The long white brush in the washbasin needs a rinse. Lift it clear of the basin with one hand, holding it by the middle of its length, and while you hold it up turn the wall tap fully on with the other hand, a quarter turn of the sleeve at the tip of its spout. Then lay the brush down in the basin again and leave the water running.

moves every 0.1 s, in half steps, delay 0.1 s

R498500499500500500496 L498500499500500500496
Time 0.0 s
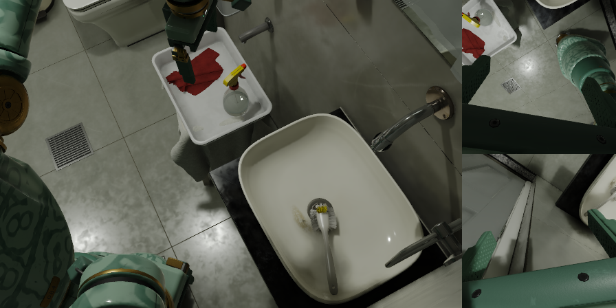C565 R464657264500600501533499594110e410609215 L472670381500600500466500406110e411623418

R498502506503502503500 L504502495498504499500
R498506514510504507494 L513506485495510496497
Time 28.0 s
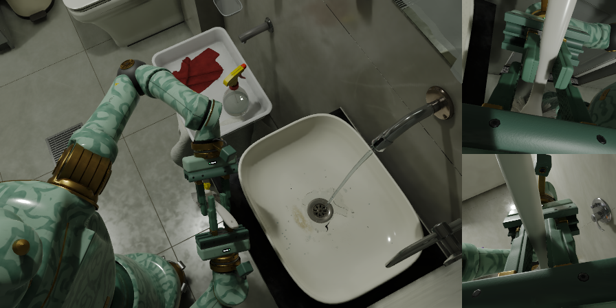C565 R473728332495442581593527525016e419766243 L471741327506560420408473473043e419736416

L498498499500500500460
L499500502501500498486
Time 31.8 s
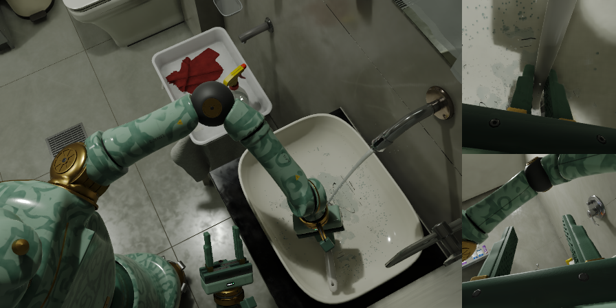C565 R474740316496441581593527525055e415771233 L537787319530593476404529493014e474697370

hold
hold
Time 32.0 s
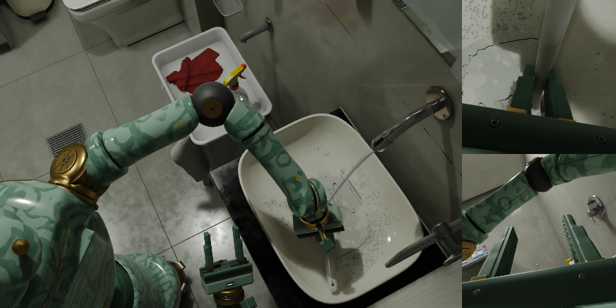C565 R474740316495441581593527525055e415771233 L537787319530592476405529493014e474697370

hold
L497498501500500500526
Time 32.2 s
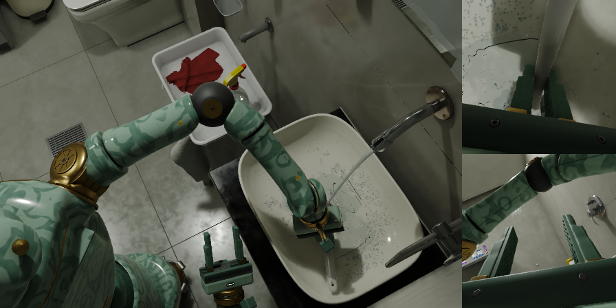C565 R474740316495441581593527525055e415771233 L537788319530592476405529493014e474697370

hold
L500498500
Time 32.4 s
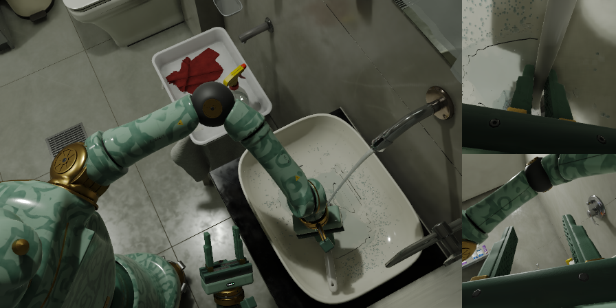C565 R474740316495441581593527525055e415771233 L537788319530592476404529493014e474697370

hold
hold
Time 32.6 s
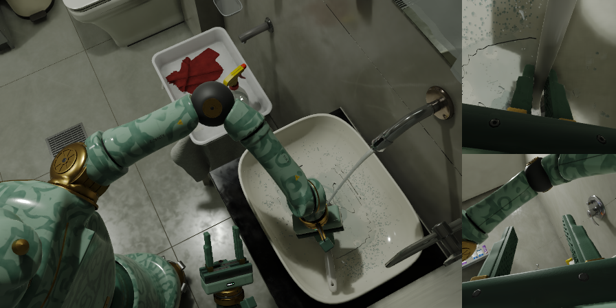C565 R474740316495441581593527525055e415771233 L537787319530592476404529493038e474697370

hold
L497498501501500498506
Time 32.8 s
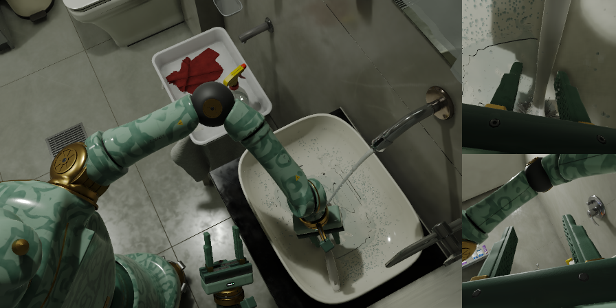C565 R474740316495441581593527525055e415771233 L537787319530592476404529493040e474697370

L494484505
L489466509500500500506
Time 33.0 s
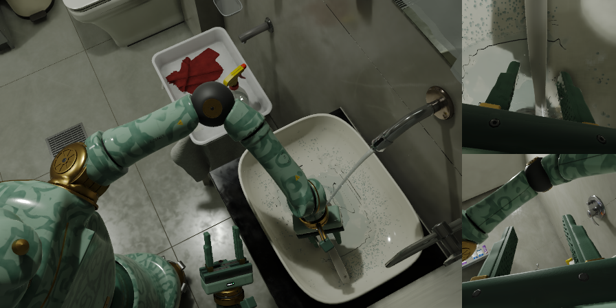C565 R474740316495441581593527525055e415771233 L537787319530592476405530493046e473696371

L482444511
L476430509499502502506
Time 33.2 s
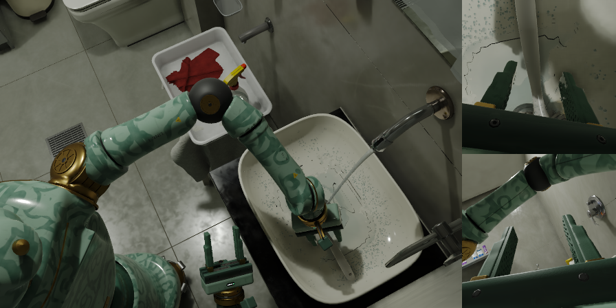C565 R474740316495441581593527525055e415771233 L535783320530592476405529493052e471692374

L474420496497506503500
L476416482495508503506
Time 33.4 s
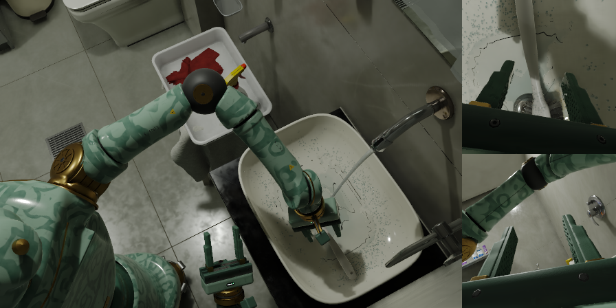C565 R474740316495441581593527525055e415771233 L533774321529592475404529494058e468688377

L479418473492508504500
L479422466492508504506
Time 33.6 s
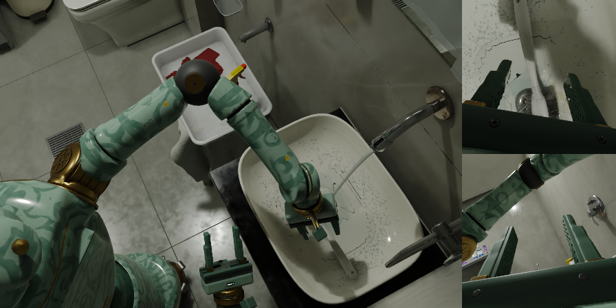C565 R474740316495441581593527525055e415771233 L530765318528592472404528496064e466685379

L482436471494506505500
L488452479495506503500
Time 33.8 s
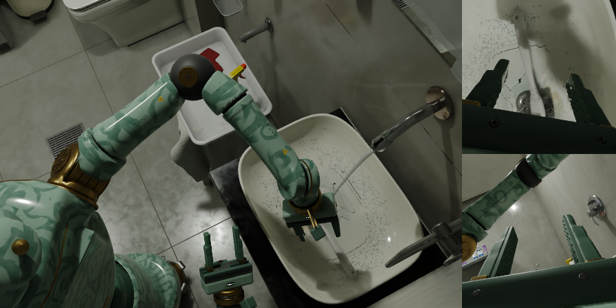C565 R474740316495441581593527525055e415771233 L528757315526592469404526498070e465683379

L493472489
hold
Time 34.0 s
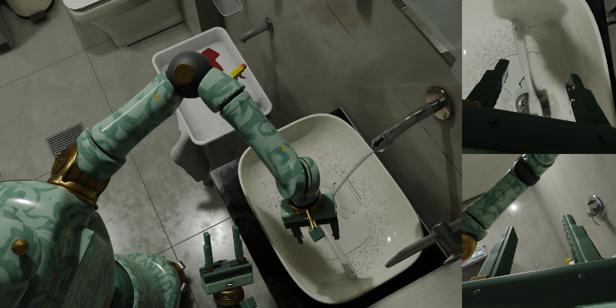C565 R474740316495441581593527525055e415771233 L527753313525591467403526499070e464682379

hold
hold
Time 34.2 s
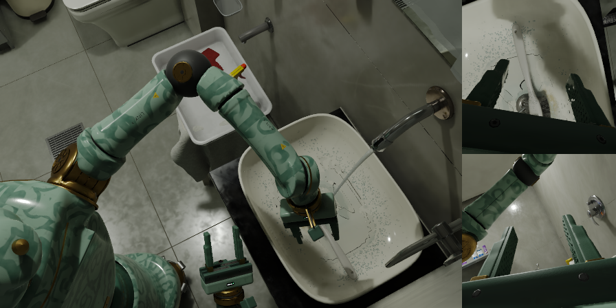C565 R474740316495441581593527525055e415771233 L527752313524591467403526499070e464682379

hold
hold
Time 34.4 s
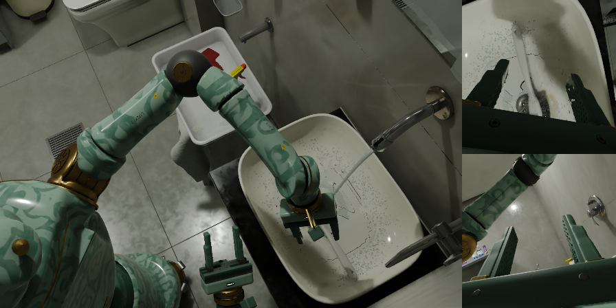C565 R474740316495441581593527525055e415771233 L527753313524591467403526499070e464682379

hold
hold
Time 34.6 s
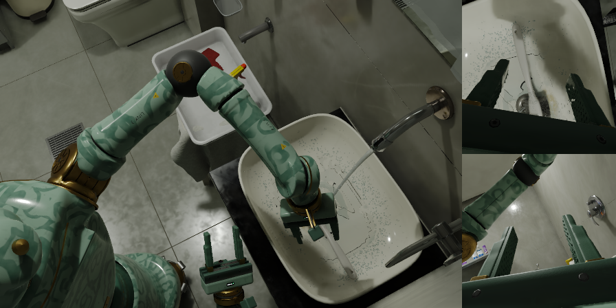C565 R474740316495441581593527525055e415771233 L527753313524591467403526499070e464682379

hold
hold
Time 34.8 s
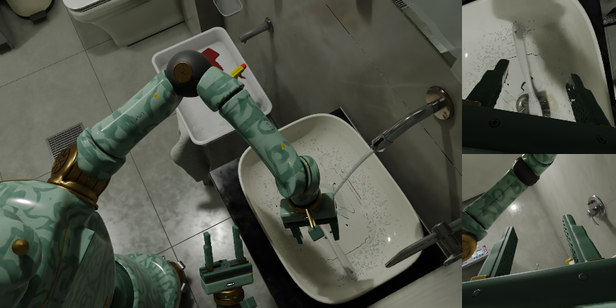C565 R474740316495441581593527525055e415771233 L527753313524591467403526499070e464682379

hold
hold
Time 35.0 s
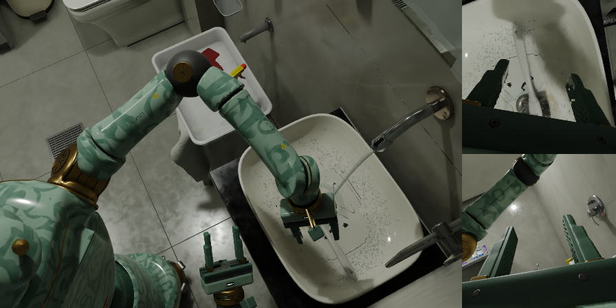C565 R474740316495441581593527525055e415771233 L527753313524591467403526499070e464682379

hold
hold
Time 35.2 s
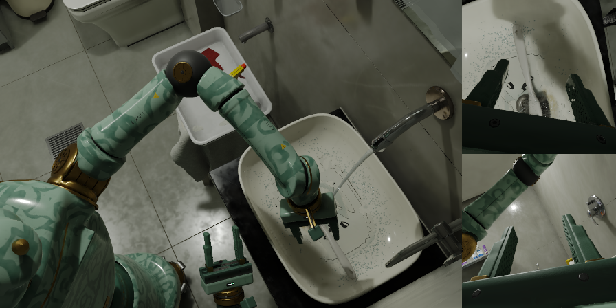C565 R474740316495441581593527525055e415771233 L527753313524591467403526499070e464682379

hold
hold
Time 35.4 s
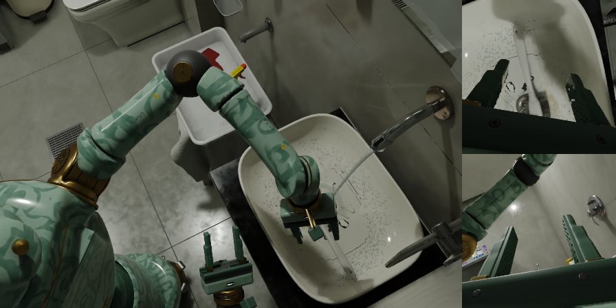C565 R474740316495441581593527525055e415771233 L527753313524591467403526499070e464682379

hold
hold
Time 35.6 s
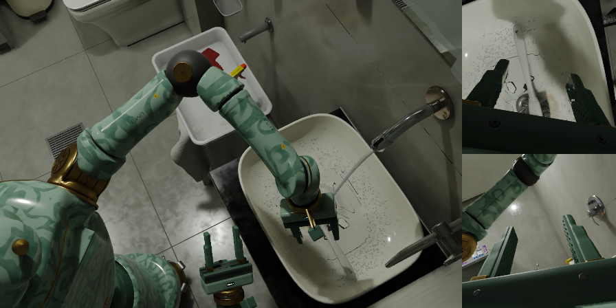C565 R474740316495441581593527525055e415771233 L527753313524591467403526499070e464682379

hold
hold
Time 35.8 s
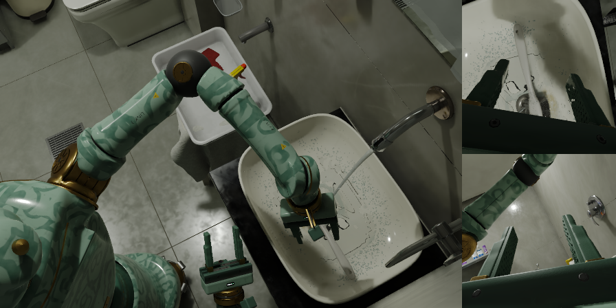C565 R474740316495441581593527525055e415771233 L527753313524591467403526499070e464682379

hold
hold
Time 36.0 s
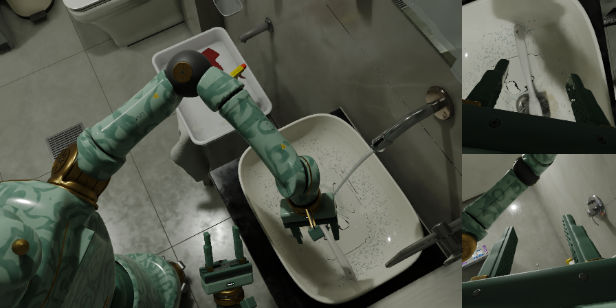C565 R474740316495441581593527525055e415771233 L527753313524591467403526499070e464682379

hold
hold
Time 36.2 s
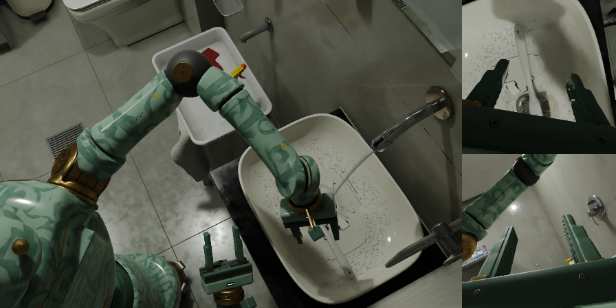C565 R474740316495441581593527525055e415771233 L527753313524591467403526499070e464682379

hold
hold
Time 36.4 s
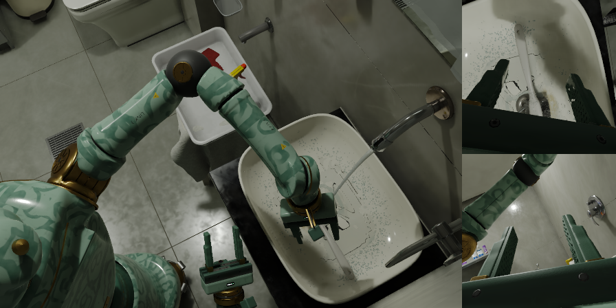C565 R474740316495441581593527525055e415771233 L527753313524591467403526499070e464682379

hold
hold
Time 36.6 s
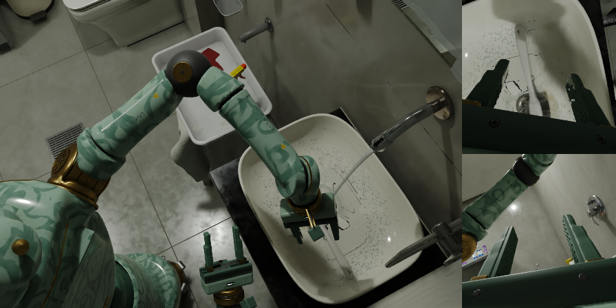C565 R474740316495441581593527525055e415771233 L527753313524591467403526499070e464682379

hold
hold
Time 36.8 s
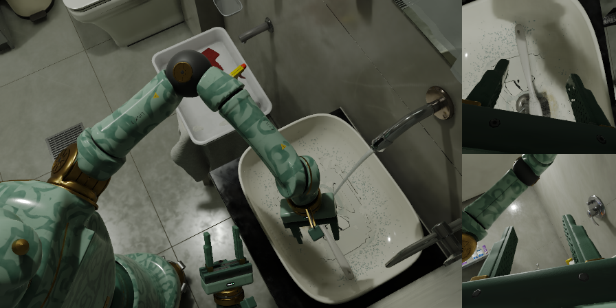C565 R474740316495441581593527525055e415771233 L527753313524591467403526499070e464682379

hold
hold
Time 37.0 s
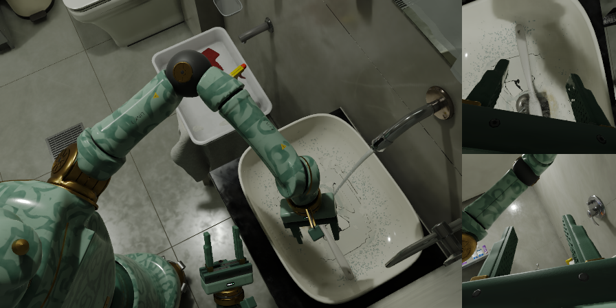C565 R474740316495441581593527525055e415771233 L527753313524591467403526499070e464682379

hold
hold
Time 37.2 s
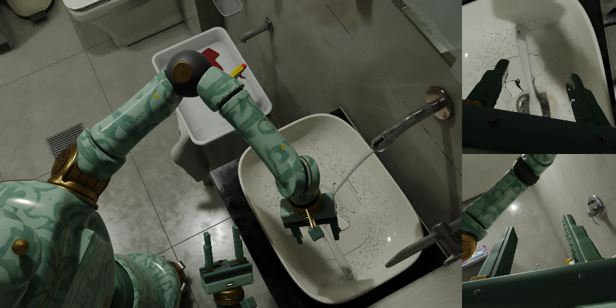C565 R474740316495441581593527525055e415771233 L527753313524591467403526499070e464682379

hold
hold
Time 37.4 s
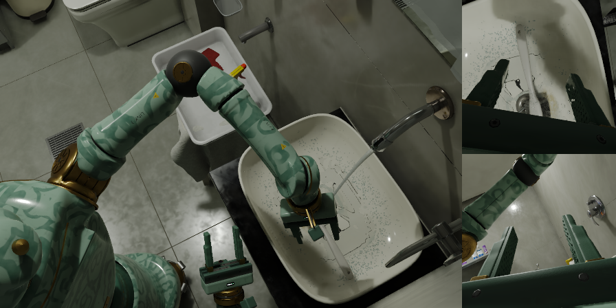C565 R474740316495441581593527525055e415771233 L527753313524591467403526499070e464682379

hold
hold
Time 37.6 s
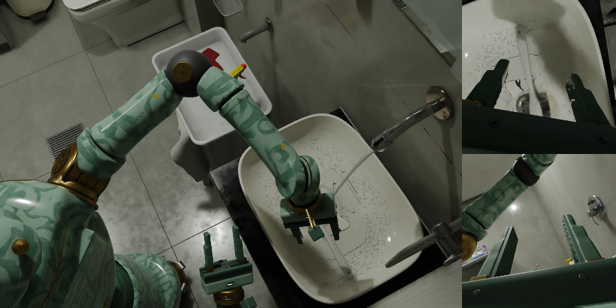C565 R474740316495441581593527525055e415771233 L527753313524591467403526499070e464682379

hold
hold
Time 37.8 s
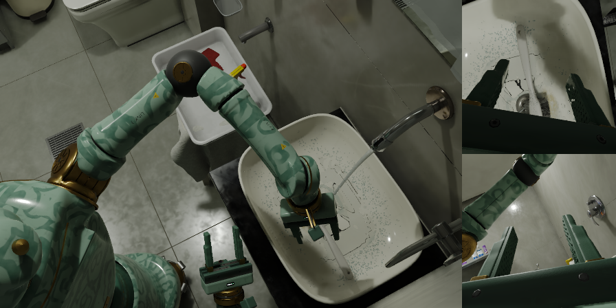C565 R474740316495441581593527525055e415771233 L527753313524591467403526499070e464682379

hold
hold
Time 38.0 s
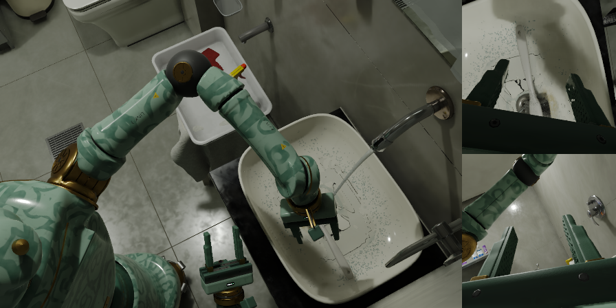C565 R474740316495441581593527525055e415771233 L527753313524591467403526499070e464682379

hold
hold
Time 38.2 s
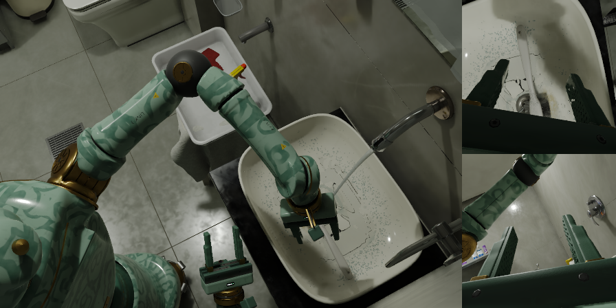C565 R474740316495441581593527525055e415771233 L527753313524591467403526499070e464682379

hold
hold
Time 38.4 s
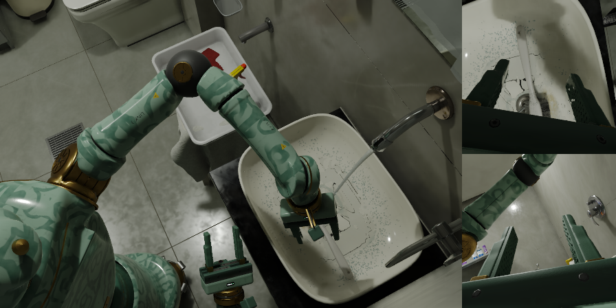C565 R474740316495441581593527525055e415771233 L527753313524591467403526499070e464682379

hold
hold
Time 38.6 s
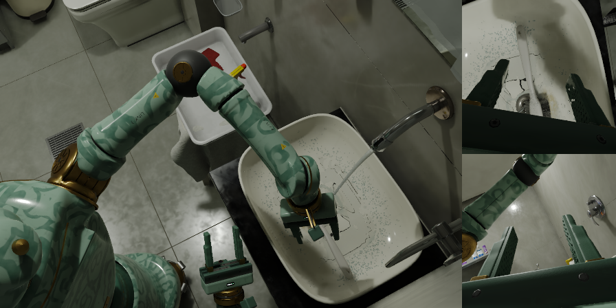C565 R474740316495441581593527525055e415771233 L527753313524591467403526499070e464682379

done
